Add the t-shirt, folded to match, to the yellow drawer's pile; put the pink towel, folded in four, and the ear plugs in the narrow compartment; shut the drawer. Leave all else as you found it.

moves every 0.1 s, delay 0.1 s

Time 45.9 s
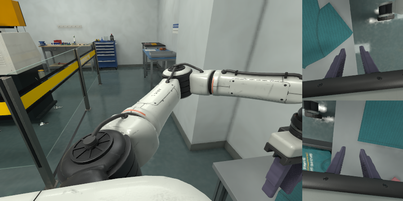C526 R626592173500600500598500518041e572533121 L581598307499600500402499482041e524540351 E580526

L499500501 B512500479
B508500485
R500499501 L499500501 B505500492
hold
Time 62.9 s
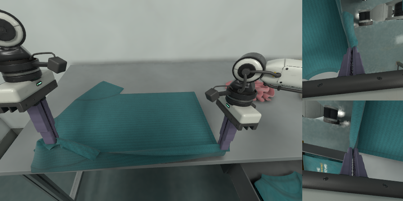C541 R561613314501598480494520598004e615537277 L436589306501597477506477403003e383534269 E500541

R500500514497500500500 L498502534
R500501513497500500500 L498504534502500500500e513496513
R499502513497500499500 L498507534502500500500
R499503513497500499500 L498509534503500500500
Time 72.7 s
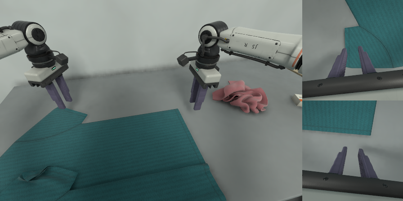C541 R542606354500600500483500599033e586534294 L415606355500600500478500402033e397540282 E500541

R473512510500496500500 L481512509500508501500
R477514509501497500500 L483513508500507501500
R482515507501498500500 L487515507500506500500
R486515506 L490516506501504500500
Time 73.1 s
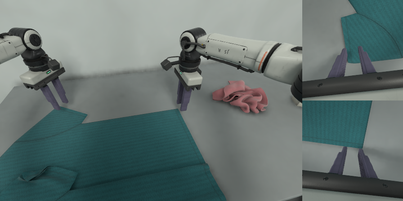C541 R532611358501600500478501598033e574538297 L408612359500600499467499406033e400543285 E500541

R490516505 L492516504
R493515504 L494515503
R496512502 L496511503
R497508502 L498508502
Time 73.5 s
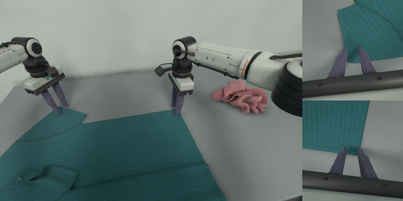C541 R528618360501600500478500598033e569542297 L405618360500600500466500406033e401546285 E500541

R499504501 L498504501
R500502500 L499502501
R500501500
L500500500
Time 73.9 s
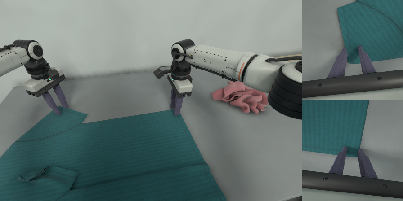C541 R528619360500600500478500598033e569543297 L405619361500600500466500406033e402547286 E500541

R500500500500499500500
hold
hold
R500501500 L500501500
R500502500 L500503500
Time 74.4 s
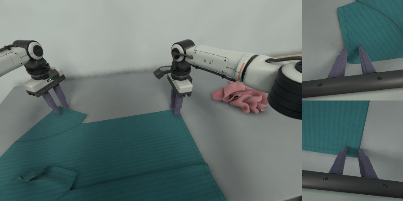C541 R528619360500600500477500597033e569543297 L405619361500600500466500406033e402547286 E500541

R500505500 L500505500
R500506500 L500506500
R500505500 L500505500
R500503500 L500503500
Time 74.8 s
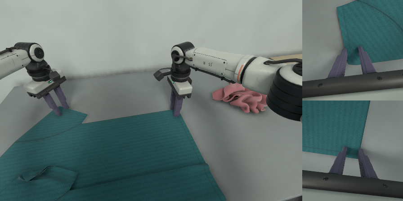C541 R528621360500600500477500597033e568544297 L405621361500600500466500406033e402548286 E500541

hold
L500502500
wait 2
R500502499500500500497 L500502499499500500497
R500502498500500500490 L499502498499500500490
R501502498500500500490 L499503497500500500490
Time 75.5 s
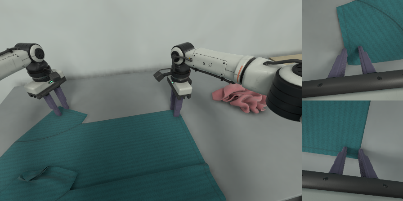C541 R528621360500600500477500597032e569544298 L404621361500600500466500406033e402548286 E500541

R501502498 L499503497
R501502498500500500497 L498502497
R500503498500500500493 L499502497499500500493
R500503498 L499502497
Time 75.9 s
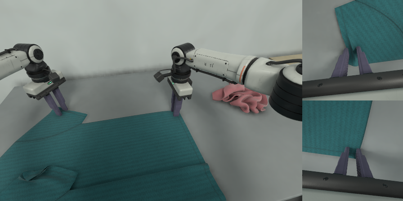C541 R528621359500600500477500597016e570544298 L404621360500600500466500406023e400548285 E500541

R501502498500500500497 L499503497500500500490
R501502497 L499503497
R501503497500501500496 L498502497499500500490
R501503498 L499502497499500500497e499497501
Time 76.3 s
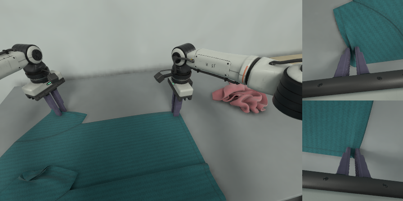C541 R528621358500600500477500597009e572543297 L404621359500600501466501406013e399548284 E500541

R501503498499500500495 L499502498499500500494
R501503497499500500495 L499502497500500500494
R501503497 L499503497500500500494
hold
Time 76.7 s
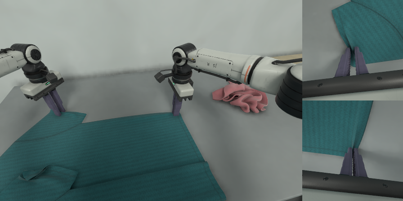C541 R529621357500600500478500598004e573543297 L403621358500600500466500406009e397546283 E500541

hold
R500503500500500500490
hold
hold
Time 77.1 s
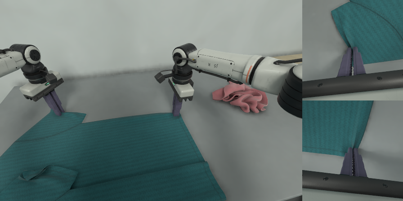C541 R529621357500600500478500598003e573543297 L403621358500600500466500406005e397546283 E500541

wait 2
L499502499
R501502499 L499501499
L500500499
R501500500 L500497499500499500500
R501498499501500500500 L500493499500498500500
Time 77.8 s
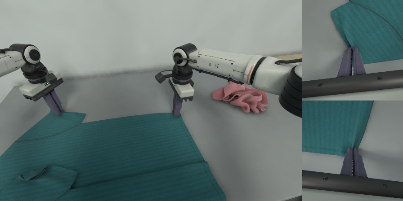C541 R529621356500600500478500597003e574543297 L403620357500600500466500406005e397546282 E500541

R500496499 L500489498500497500500
R500494498502500500500 L501485496500496500500
R501493498502500501500 L500482495500495500500
R501492498503500501500 L501479493499494500500
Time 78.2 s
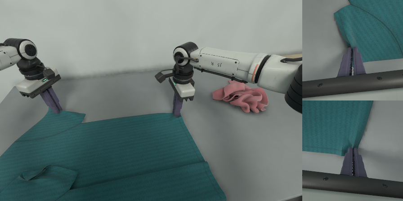C541 R529618356500600503478497597003e577541296 L403614355500600501472500404005e394543281 E500541

R501491497503500501500 L502478491499493500500
R501491496503500501500 L503476488500493500500
R501491496503500501500 L503475485500493500500
R501491495503500501500 L504475483500492500500e487486487
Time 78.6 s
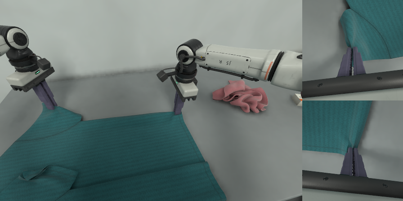C541 R529615354498600508478492597003e583538295 L405604350500600500482500402005e390539277 E500541

R501492494503500501500e512490496 L505477480499491500500e488488488
R502493493504500501500 L505478477499491499500e486493485
R502493493504500501500 L505479475499492499500e486494484
R502494492504500501500 L506481473499492500500e486495482
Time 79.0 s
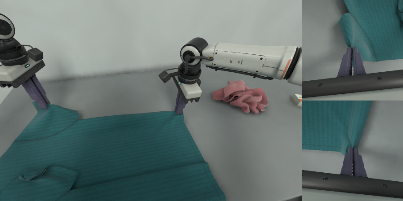C541 R530612351497599514478486596003e589535293 L407594341500600500495500400005e383536270 E500541

R502494492503500500500 L507483472500492500500e487494483
R502495491503500501500 L507486470499491500500
R502496490504500501500 L507489469499491499500
R502497491504500501500 L508492468499492499500
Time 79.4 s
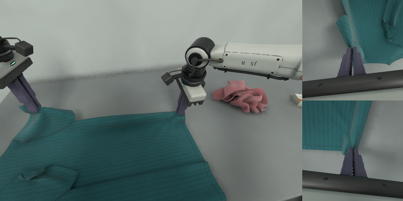C541 R531609347495598520478480595003e595533290 L410587328500600501509501400005e377534261 E500541

R502497490503500501500 L508494467499492500500
R502498490503500501500 L507497467499492500500
R503500490504500500500 L507500467499492499500
R503501490504500500500 L508503467499492499500
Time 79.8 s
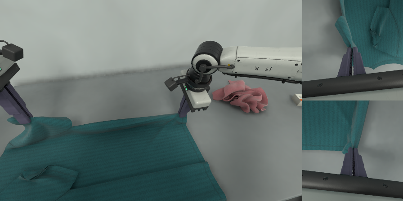C541 R532608343494597525479474594003e599532288 L413586313500600500521501402005e372535252 E500541

R502501491504500501500 L508505468499491500500
R502502491504499501500 L507508468499491500500
R502503491504500501500 L507511469499492499500
R502503491503500501500 L507514470499492499500
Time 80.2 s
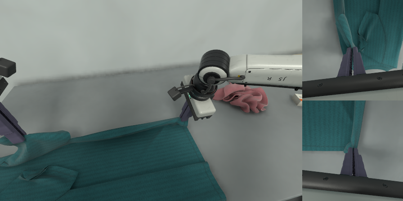C541 R533609339493595531479468592003e604532285 L416589299500600500534500406005e369537243 E500541

R502504491503500501500 L507516472499491500500
R502506492504500501500 L506518475499491500500
R502506493504500501500 L505520477500492500500
R501506494504500501500 L504521480500492500500
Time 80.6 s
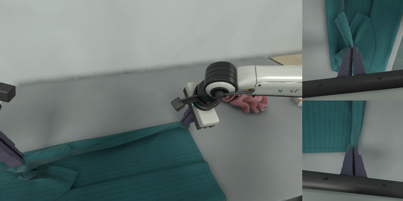C541 R534611335492593536479463590003e608533283 L419597288499600500546500411005e366540235 E500541

R501506495504500501500 L504521482500492499500
R501507496503500501500 L503521486499492499500
R501506497503500500500 L502522488499493500500
R501506498503500500500 L502521491500494500500
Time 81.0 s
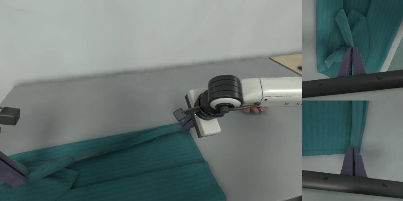C541 R534614333491591541479458588003e610535282 L420607281500600500556500417005e366541230 E500541

R500506498503500501500 L502519493500494500500
R500505498503500501500 L501516495500494500500
R500504499e502500499 L501514497500496500500
R500503499501500500500e500498500 L501511498500497500500
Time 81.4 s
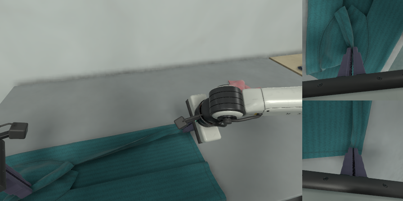C541 R534616333490589545480454587002e611537281 L421614279500600500562500422005e365542229 E500541

R500502500501500500500 L500507498500498500500
L500504499
hold
hold
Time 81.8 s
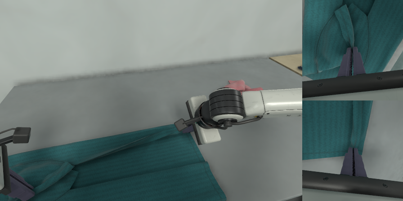C541 R534617333490589545480453586002e610536281 L421616278500600500564500423005e365543229 E500541

hold
L500500500500499500500 E507505
E527521
E552540
E567551
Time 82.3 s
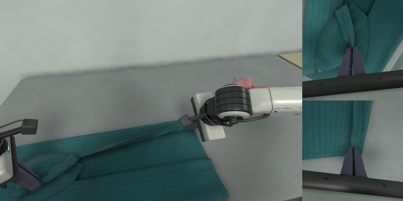C546 R544615330494589546488454588002e615534271 L426614286500600500557500418005e366541242 E505545

R500500500501500500500 E559545
hold
hold
hold
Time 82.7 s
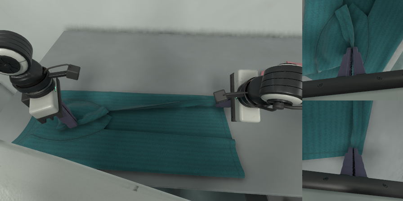C554 R564611321504588547506453588002e622531249 L440611302500600500539500408005e372537271 E517554

hold
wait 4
R500500499
R500500498501500500500
R500500498502500500500 L500500499
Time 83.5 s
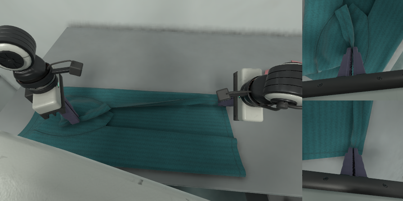C555 R565611320504588547506452588002e623531248 L441611302500600500539500408005e373537271 E517554

R500501496503500500500
R500500495503500500500 L500500498
R500499494504500500500 L500500498
R499499494503500500510 L500500498500500500506
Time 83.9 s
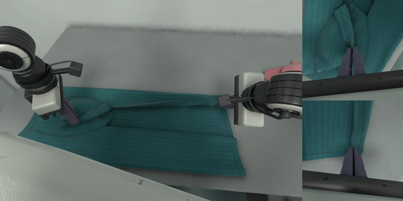C555 R565611318504585552506448585002e624532246 L441611302500600500539500408005e372537271 E517554

R500499496503500500509 L500499498
R500499497502500499520 L499499499500500500517
R500498497500500500500 L499497500
R499497496499500500515 L500496500500500500506
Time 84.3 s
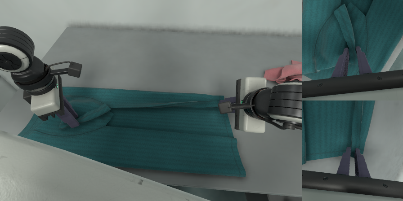C555 R565610316504584554506446584020e625533245 L440610301500600500539500408022e372537270 E517554

R499494495497500500500 L500494499
R499493493495500500503 L499491499500500500503
R500490491493500500500 L498488499
R500489488492499501504 L497486500500500500503
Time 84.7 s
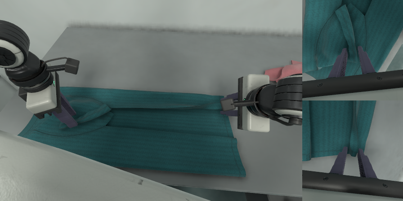C555 R564607313504588548506452587030e625529245 L440606301500600500539500408031e372537269 E517554

R501488488491498501500 L496485503
R503488488491497500500 L495484506
R506486490491495499500 L493483511
R509486491491493499500 L490482516500499500500
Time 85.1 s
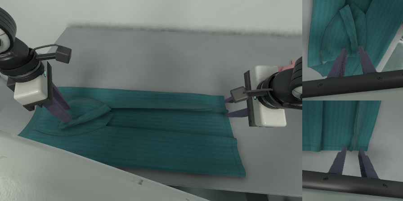C555 R566601308502593536502464593034e626525242 L438599303500600500539500408034e371536268 E517554

R512486492491492499500 L488482521
R513486493492490498500 L488481524500499500500
R514486493492489498500e502489492 L488481526500499500500
R514485493492489498500e501490494 L487482527500499501500
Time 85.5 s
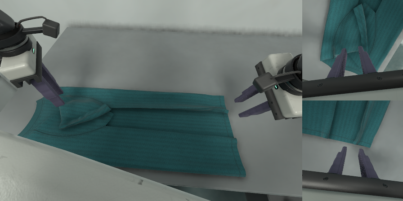C555 R571595305499597524487476596034e627521238 L432591313501600500540500408034e372535270 E517554

R515485493492490498500 L487481527500499501500
R515485492491490499500 L487481526
R514485492491489499500 L487481526501499500500
R513485493492489498500 L487482526501498500500e506493509
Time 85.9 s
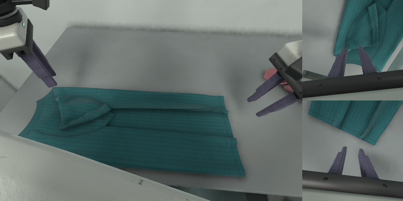C555 R578589301498599511471489595034e627519236 L427583325500600500542499409034e374534275 E517554

R513487494493490498500 L488483523
R512488494494492498500 L490485521
R510491495495494499500 L492489516
R506493497496495499500 L494492511
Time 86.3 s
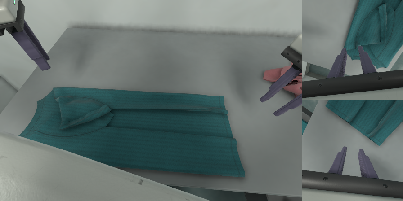C555 R583584299499600502459498591034e627518236 L422577334500600500543499410034e377532279 E517554

R503497499 L496496506500499501500
R502499500 L499498504
R501500500
hold
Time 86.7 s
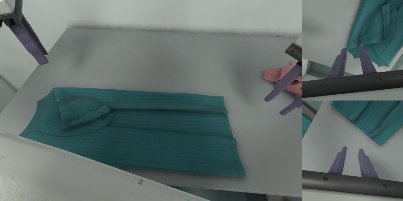C555 R584583299500600500457500590034e627517237 L421575336500600499543500410034e377532280 E517554

hold
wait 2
L499500499
hold
hold
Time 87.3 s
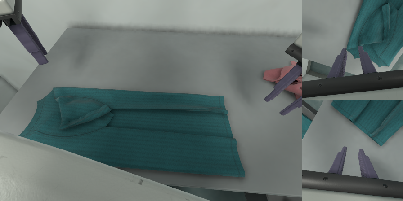C555 R584583299500600500457500590034e627517237 L421575336500600500543500410034e377532280 E517554

hold
B499500498
B499500493
B500500485
B500500477
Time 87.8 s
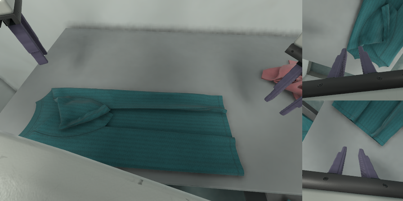C555 R584583299500600500457500590034e627517237 L421575336500600500543500410034e377532280 E517554

R501500500 L501500501 B499500470
L501500500 B499500462
B499500455
B499500449
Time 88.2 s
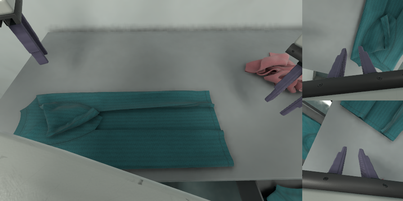C555 R584583298500600500457500590034e627517237 L421575336500600500543500410034e377532280 E517554

R501500499 B498500443
L501500500 B498500437
B498500433
B498500429
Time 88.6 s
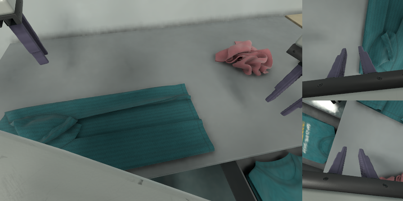C555 R584583298500600500457500590034e627517236 L421576336500600499543500410034e377532280 E517554

B498500425
B498500421
B498500419
B498501418
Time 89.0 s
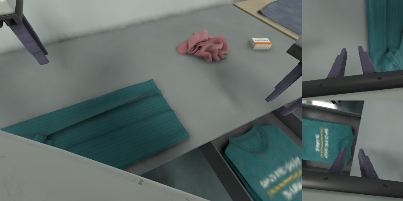C555 R584583298500600500457500590034e627517236 L421576336500600499543500410034e377532280 E517554

B498501418
B498500418
B498500419
B498500421
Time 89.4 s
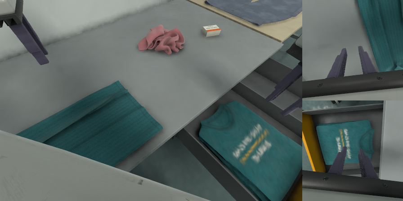C555 R584583298500600500457500590034e627517236 L421576336500600499543500410034e377532280 E517554

B498500423
B498500426
B498500430
B498500435
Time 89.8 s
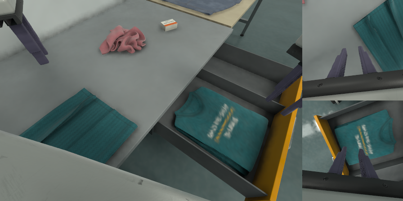C555 R584583298500600500457500590034e627517236 L421576336500600499543500410034e377532280 E517554

B498500440
B499500445
B499500451
B499500458
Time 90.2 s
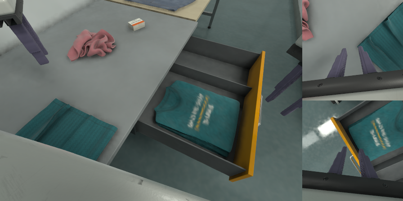C555 R584583298500600500457500590034e627517236 L421576336499600499543500410034e377532280 E517554

R499500500 L499500500 B499500466
B499500473
L499500500 B499500480
B500500488
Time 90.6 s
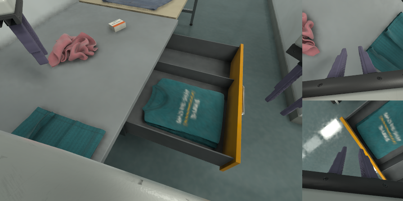C555 R584583298500600500457500590034e627517236 L421576336499600499543500410034e377532280 E517554

R499500501 L499500499 B499500497
B493500509
B483500524
B471499539
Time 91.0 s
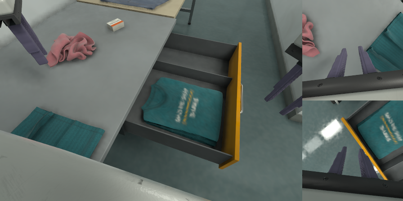C555 R584583298500600500457500590034e627517236 L421576335499600499543500410034e377532279 E517555

R499499499500499500500 L498499498 B462498552
R499499500 B455498562
B451497568
L499500499 B449497570
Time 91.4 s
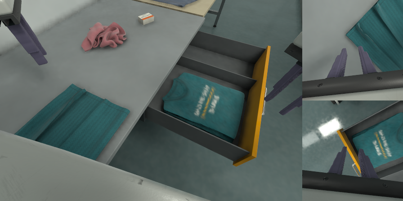C555 R584583299500600500456500590034e627517237 L421576335500600499543500410034e377532279 E517554

B450497568
B455497562
L501500501500500500500 B462497553
B471498540
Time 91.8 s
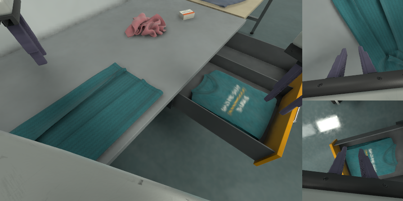C555 R584583299500600500456500590034e627517238 L421575335500600500543500410034e377532280 E517554

R501501500 B482500525
L502501502 B493500510
R502501501
hold
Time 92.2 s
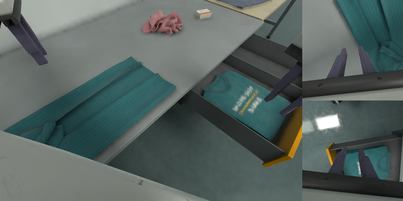C555 R584583299500600500456500590034e627517237 L421576336500600500543500410034e377532280 E517554

hold
hold
hold
hold
E501498
